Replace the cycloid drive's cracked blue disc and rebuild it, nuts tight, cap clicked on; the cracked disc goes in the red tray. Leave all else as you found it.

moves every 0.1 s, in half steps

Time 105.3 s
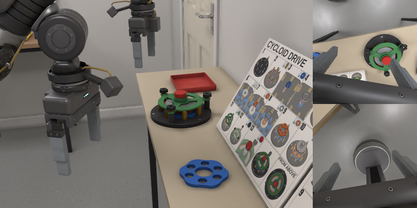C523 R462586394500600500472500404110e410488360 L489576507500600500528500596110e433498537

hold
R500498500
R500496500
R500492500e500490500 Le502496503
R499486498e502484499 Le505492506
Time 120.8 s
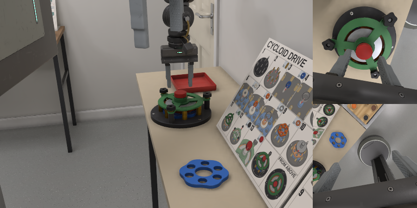C523 R499535395501600501451501413110e461438351 L514604529500600500400500496057e482509574

R457494398498534501500e476522386 L498502501500502500500
R461500406498532501500e473524399
R469512425498532501500e487532416 L500500500
R478522451498532501500e499532444
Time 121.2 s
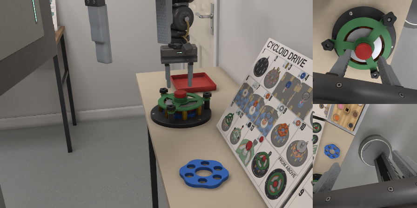C523 R491535378500600500434501425110e456443329 L513604529500600500400500497057e482509574

R490522475498524501500e504520473
hold
hold
hold
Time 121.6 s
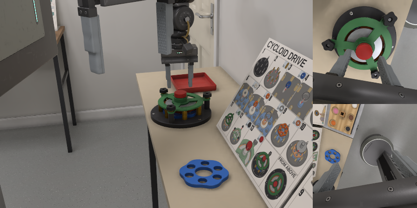C523 R490538375500600500426500433110e456446325 L514604530500600500400500496057e482509574

L500512500
L503522500
L503528500
L500526500
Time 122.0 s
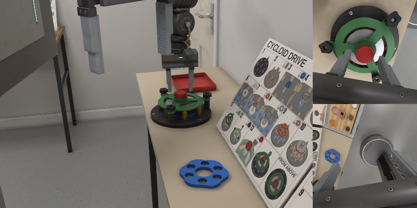C523 R490538375500600500426500432110e456446325 L514609530500600500400500496057e482511573

L498522501
L500514500
L499508498
hold
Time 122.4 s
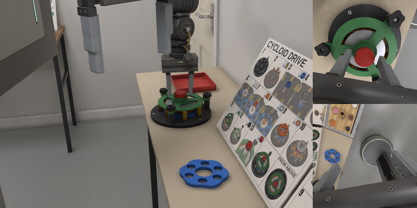C523 R490538375500600500426500432110e456446325 L514612530500600500400500496057e483513573

L500500500
L500498500500500500460
L500498500502500499460
L500500500502500499460
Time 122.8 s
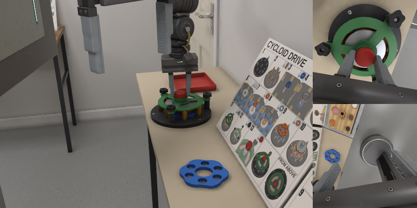C523 R490538375500600500426500432110e456446325 L514612530500600501400500496040e483513573

L500500500500500500460
L500498500
L500488500
L499476496
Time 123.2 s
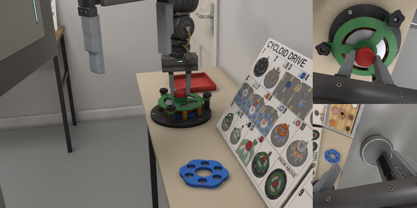C523 R490538375500600500426500432110e456446325 L514610530500600500400500496039e483513573

L494464477
L487462454
L479474425
L474488403e558488448
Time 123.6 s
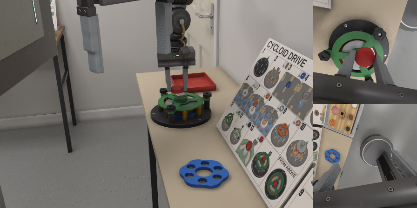C523 R490538375500600500426500432110e456446325 L510604518501600500400501496039e487510570

L471504393e572496427
L471518393e573510419
L472544404e566534419
L477568423e552552428
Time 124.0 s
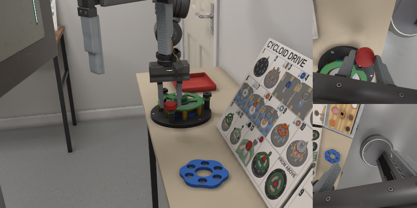C523 R490538375500600500426500432110e456446325 L504610497500600501400500496039e501512553

L483586450
L492588471
L497574490
L499552498
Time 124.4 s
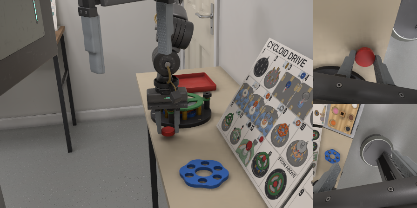C523 R490538375500600500426500432110e456446325 L502626492499600501400500496039e506525544

L500524500
L498508501
hold
hold
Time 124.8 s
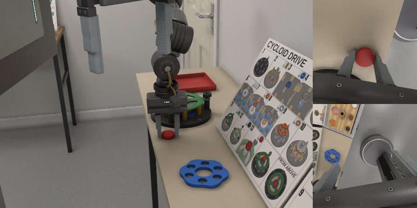C523 R490538375500600500426500432110e456446325 L502629492500600500400500496039e505528544

L501502502500500500517
hold
hold
hold
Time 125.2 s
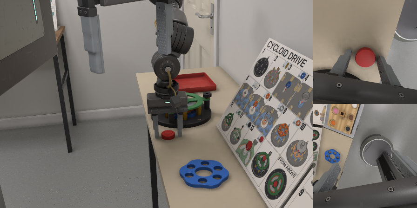C523 R490538375500600500426500432110e456446325 L503629492500600500400500496056e505528544

L500496500
L500482500500506500500
L500466503500510500486
L502448516500512500500
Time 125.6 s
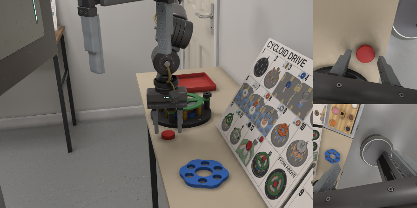C523 R490538375500600500426500432110e456446325 L503624492500600500400500501056e505525544

L505438532500512500500
L507432548500512500500e473440552
L508434558500512500500
L507448556501512502500
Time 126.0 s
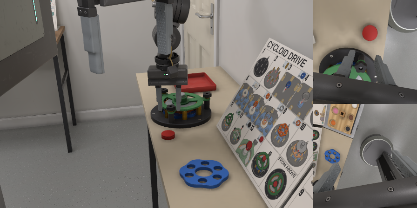C523 R490538375500600500426500432110e456446325 L504612501501600500400501509042e500514555

L507466551501512502500
L506496533500512500500
L506516521500512500500
L500516510
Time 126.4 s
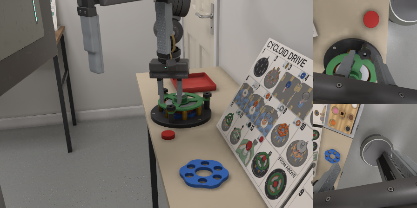C523 R490538375500600500426500432110e456446325 L506610509500600500402500519042e495512561

hold
L500500500
hold
L500502500
